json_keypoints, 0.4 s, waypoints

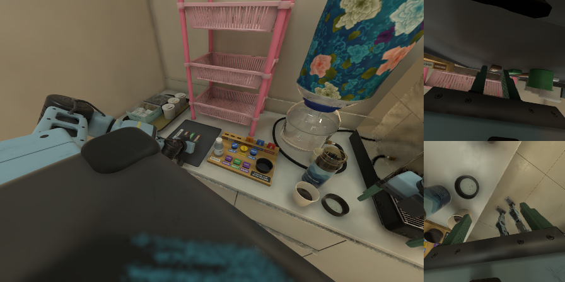R 450 -216 161, 0 0 -100, -56 -83 0, 100. L 446 477 22, 82 21 -53, -25 97 1, 29. Base. Head 39 43. Camera 73 52 549, 57 45 -68, 62 -78 0
{"right": {"points": [450.1, -215.6, 281.5, 483.5, -165.8, 161.5, 416.2, -265.2, 161.5]}, "left": {"points": [347.7, 451.6, 85.7, 440.2, 501.2, 22.6, 452.4, 453.5, 22.1]}, "base": [0.0, 0.0, 0.000], "head": [0.672, 0.753]}

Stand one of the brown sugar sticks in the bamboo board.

{"right": {"points": [449.8, -216.1, 281.4, 483.5, -166.2, 161.6, 416.1, -265.4, 161.3]}, "left": {"points": [347.9, 452.0, 85.6, 441.0, 498.4, 22.1, 451.6, 456.5, 21.7]}}
